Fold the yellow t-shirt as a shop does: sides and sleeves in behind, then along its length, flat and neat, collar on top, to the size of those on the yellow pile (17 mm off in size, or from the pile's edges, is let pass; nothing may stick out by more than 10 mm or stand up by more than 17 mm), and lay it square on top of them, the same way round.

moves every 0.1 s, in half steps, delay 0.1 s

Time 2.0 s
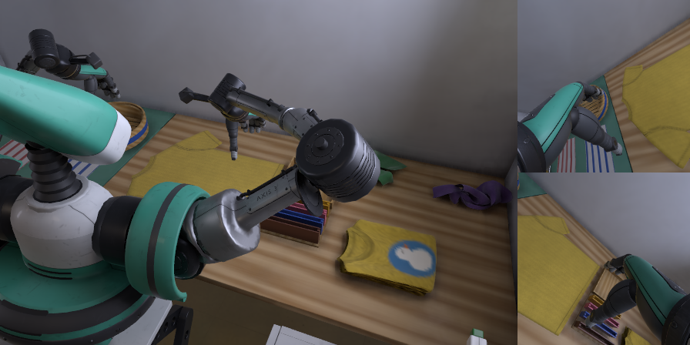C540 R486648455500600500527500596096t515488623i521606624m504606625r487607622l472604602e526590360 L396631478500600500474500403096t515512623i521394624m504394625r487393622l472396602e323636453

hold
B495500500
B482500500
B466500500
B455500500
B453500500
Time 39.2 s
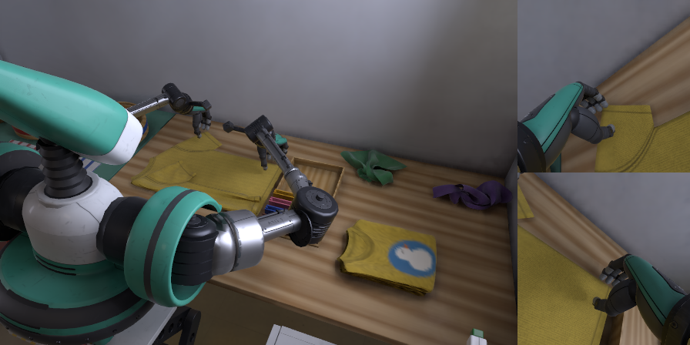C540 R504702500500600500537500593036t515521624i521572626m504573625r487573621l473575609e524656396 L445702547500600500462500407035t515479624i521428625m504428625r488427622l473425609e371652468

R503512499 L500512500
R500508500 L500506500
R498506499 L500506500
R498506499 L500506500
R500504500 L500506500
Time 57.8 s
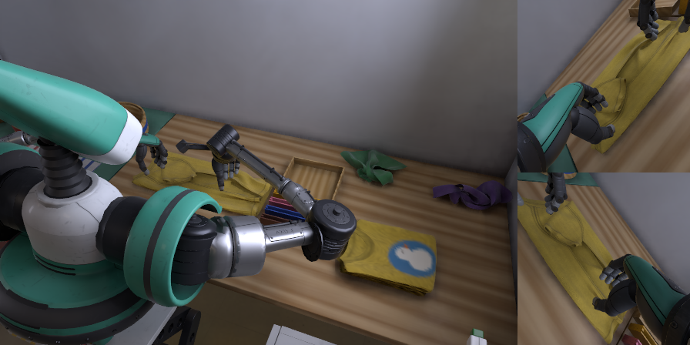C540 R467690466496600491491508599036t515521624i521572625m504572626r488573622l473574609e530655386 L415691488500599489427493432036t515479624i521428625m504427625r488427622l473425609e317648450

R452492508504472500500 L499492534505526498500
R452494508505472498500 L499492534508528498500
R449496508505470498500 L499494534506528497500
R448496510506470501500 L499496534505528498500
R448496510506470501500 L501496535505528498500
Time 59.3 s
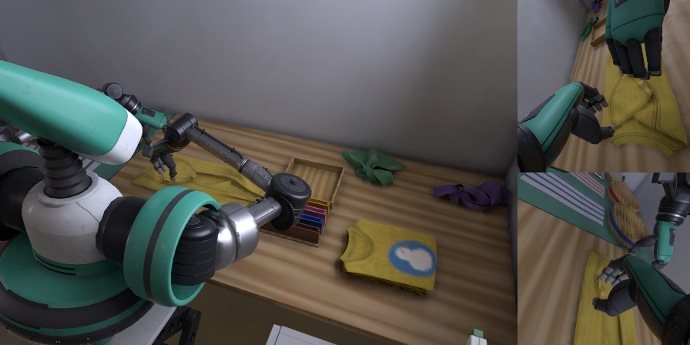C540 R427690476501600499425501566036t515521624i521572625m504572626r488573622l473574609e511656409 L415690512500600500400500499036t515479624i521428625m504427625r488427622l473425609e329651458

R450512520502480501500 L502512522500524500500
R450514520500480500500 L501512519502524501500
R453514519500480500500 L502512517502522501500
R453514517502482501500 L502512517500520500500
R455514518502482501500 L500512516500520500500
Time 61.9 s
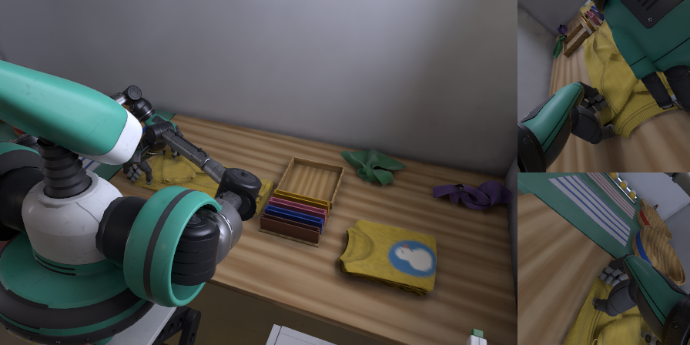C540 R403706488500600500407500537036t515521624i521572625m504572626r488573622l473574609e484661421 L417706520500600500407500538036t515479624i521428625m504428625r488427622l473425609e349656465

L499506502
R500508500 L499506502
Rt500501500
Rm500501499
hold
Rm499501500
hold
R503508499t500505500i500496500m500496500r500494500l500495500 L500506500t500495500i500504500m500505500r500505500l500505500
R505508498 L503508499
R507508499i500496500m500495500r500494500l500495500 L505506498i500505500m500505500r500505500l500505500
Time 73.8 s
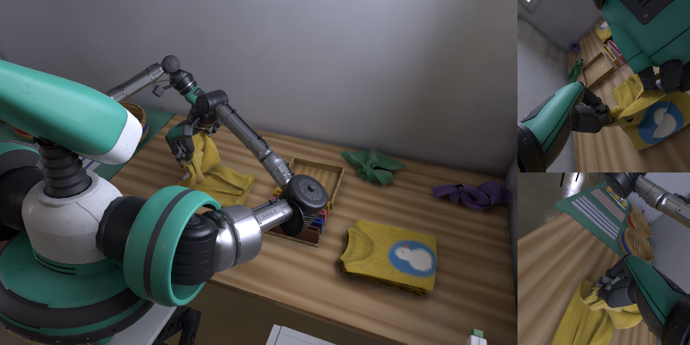C540 R446673469500600500407500537000t514539624i522553626m502550625r488547622l473549609e519654403 L459673503500600500407500538000t516461625i522450626m505450625r488453622l473451609e371645469

R538530485 L539532483
R538534485 L538534485
R537538484 L537536484
R536538486 L534536485
R533538486 L533536486
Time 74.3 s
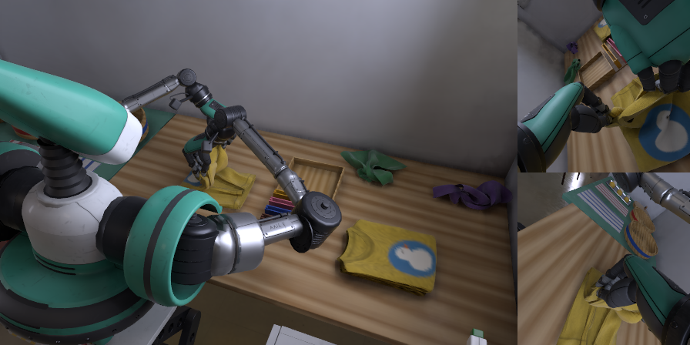C540 R456682465500600500407500537000t514539624i522553626m502550625r488547622l473549609e525657393 L469682498500600500407500538000t516461625i522450626m505450625r488453622l473451609e378648468

R530536487 L530536487499500497500
R527538488 L527536488
R524536490 L525536489
R524536490 L524534490
R521534491 L521534491
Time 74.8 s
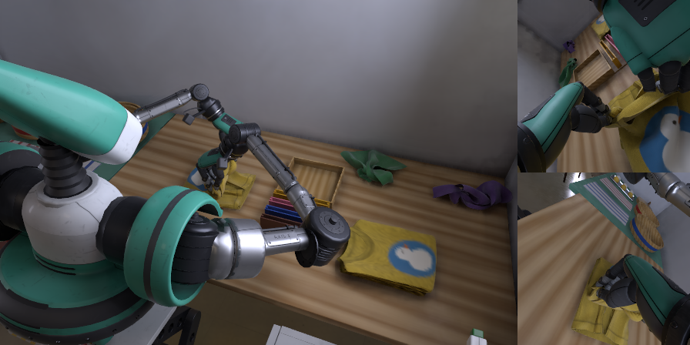C540 R464692462500600500407500537000t514539624i522553626m502550625r488547622l473549609e528660385 L477692495501600500407501538000t516461625i522450626m505450625r488453622l473451609e385652465

R517530494 L517530494
R513526493 L513526493
R510524494 L509522496
Re506498494 L506514497
R503504499 Le501496503
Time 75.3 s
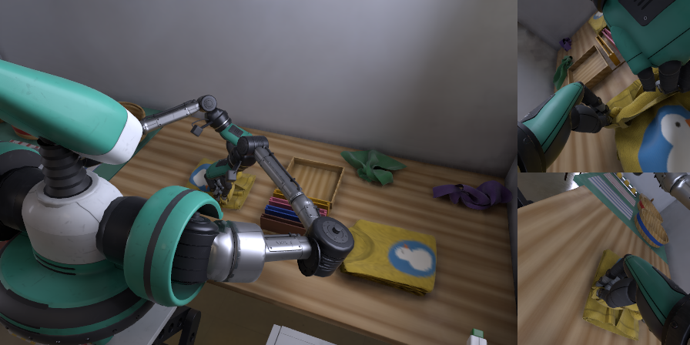C540 R468700460500600500407500537000t514539624i522553626m502550625r488547622l473549609e529662380 L482700493501600500407501538000t516461625i522450626m505450625r488453622l473451609e389655463

hold
hold
hold
hold
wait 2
R489490503 L492488502
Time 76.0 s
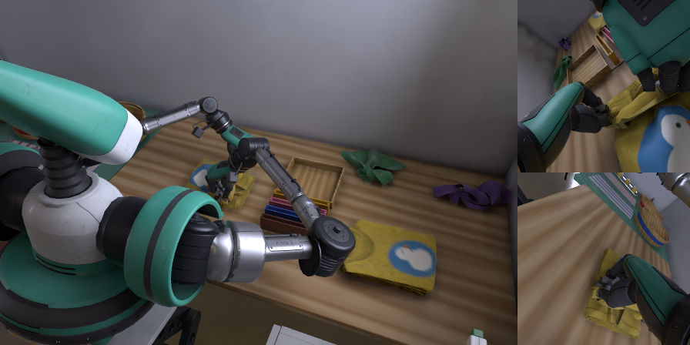C540 R469701460500600500407500537000t514539624i522553626m502550625r488547622l473549609e530661380 L482701493501600500407501538000t516461625i522450626m505450625r488453622l473451609e389654463

R480478507 L483476506
R471470511 L476468510502498501500
R465464513 L470464513
R460460514501500503500 L465458513499500502500
R456454517 L460454514
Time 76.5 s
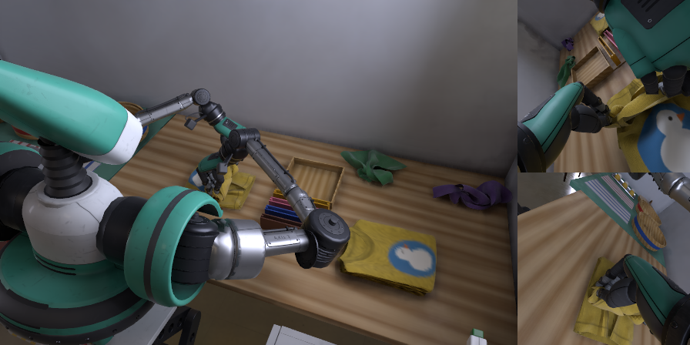C540 R462694462500600500407500537000t514539624i522553626m502550625r488547622l473549609e528661385 L476693496500600501407500537000t516461625i522450626m505450625r488453622l473451609e384652465

R455450518 L456450517
R452448521 L453448519
R447450521 L450450520
R444454522 L450456520
R444460522 L447462521
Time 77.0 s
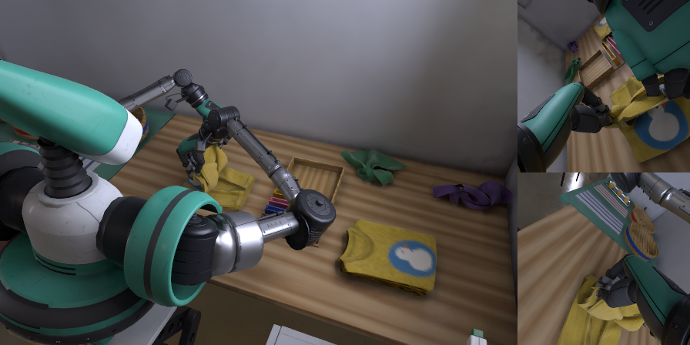C540 R447680468499600500407499537000t514539624i522553626m502550625r488547622l473549609e520657400 L463679501500600500407500537000t516461625i522450626m505450625r488453622l473451609e373648468

R443466523 L444466522e461484508
R442470522 L444472522e460484505
R444474522 L444476522
R447478521 L449480522
R451484518 L453486519
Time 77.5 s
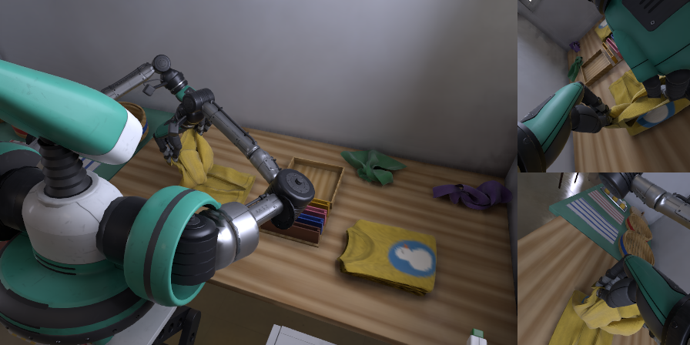C540 R434673474499600500407499537000t514539624i522553626m502550625r488547622l473549609e512654409 L449672506500600500407500537000t516461625i522450626m505450625r488453622l473451609e365645470

R459488516 L461490517
R470490513 L470492513
R491496504e496490507 L491496504
R510500494 L513498493
R525502489 L527502488
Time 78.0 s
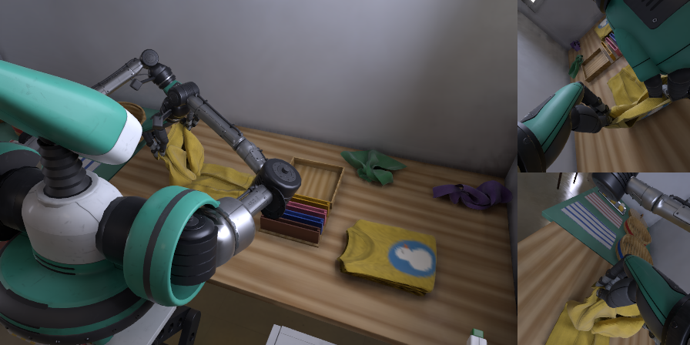C540 R427671476499600500407499537000t514539624i522553626m502550625r488547622l473549609e507651415 L443671509500600500407500537000t516461625i522450626m505450625r488453622l473451609e361645470

R530504487500500500500 L533502486
R533508486 L534506485
R533510486 L536508486
R536512486 L537512484
R536514486 L539512483
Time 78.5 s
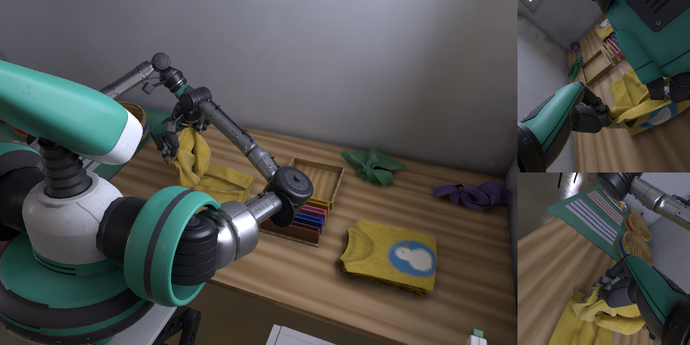C540 R435673473499600500407499537000t514539624i522553626m502550625r488547622l473549609e512653410 L451672506500600500407500537000t516461625i522450626m505450625r488453622l473451609e365645470

R537518484 L542516482
R537522484 L542518482
R537526484 L540524481e523504497
R534532485 L539530483e521504496
R533534486 L538534485
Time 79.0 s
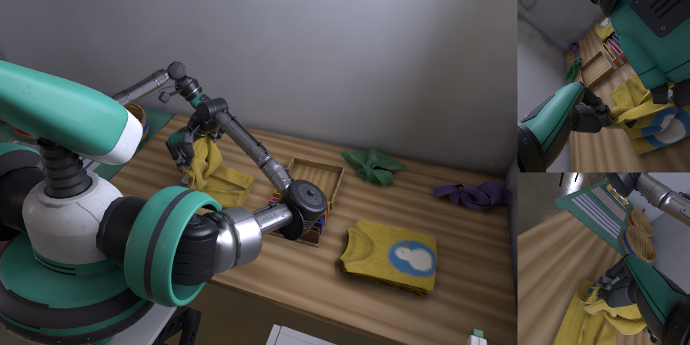C540 R445679469499600500407499537000t514539624i522553626m502550625r488547622l473549609e518656403 L462678501500600500407500537000t516461625i522450626m505450625r488453622l473451609e372647469

R533536486 L537538484
R532538488 L534538485
R527536488 L532536488
R525536489 L529536489
R524536490 L525538489
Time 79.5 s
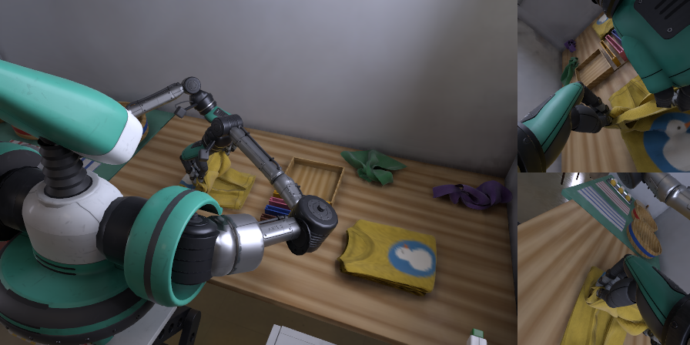C540 R453688466499600500407499537000t514539624i522553626m502550625r488547622l473549609e523660394 L472688498500600500407500537000t516461625i522450626m505450625r488453622l473451609e379650467

R521534491 L525536489
R518532492 L521532491
R515530494 L518530492
R513528493 L515528494
R510524494 L512524495501500498500
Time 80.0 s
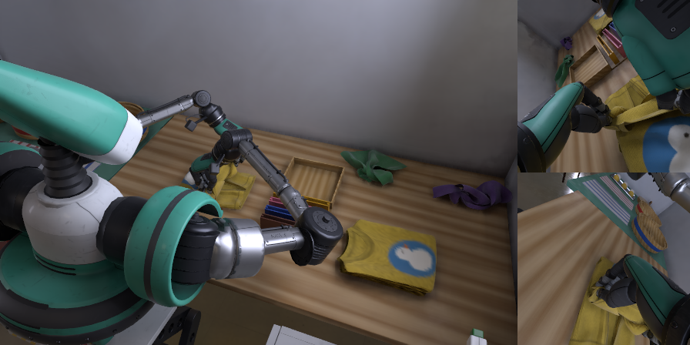C540 R458698464499600500407499537000t514539624i522553626m502550625r488547622l473549609e525663388 L477697495499600500407500537000t516461625i522450626m505450625r488453622l473451609e385653465

R507518495 L509520496
R505510498
R503504499 L501504498
hold
L500500500
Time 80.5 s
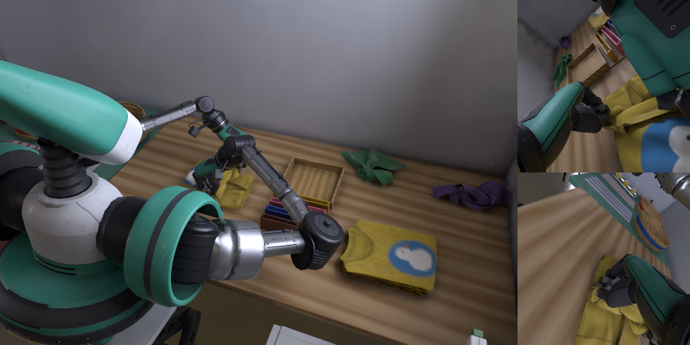C540 R459701463499600500407499537000t514539624i522553626m502550625r488547622l473549609e526664386 L479701494500600500407500537000t516461625i522450626m505450625r488453622l473451609e386655464

hold
Rt505534483i497477490m502491495r500501500 Lt504463481i497520490r500499500l500499500
Rt504522490i498489495m502498497r499507500l499505500 Lt502476489i498510495m499501498r499493500l499495500
R500498500t502500498i499504499m501511500r499517502l498513501 L500498500t500499497i499492500m499489500r499486500l498487501
Rt501486500i500515499m501516500r500517500l499519500 L500496500t500515500i499484500m499481501r500483500l499481500
R500496500t501483501i500516500m501514500r501511499 Lt500518500i499483500m500483500r500483500
Rt501483501i500514499m501510500r501508499 L500496500t500517501i500487499m500489500r501491500
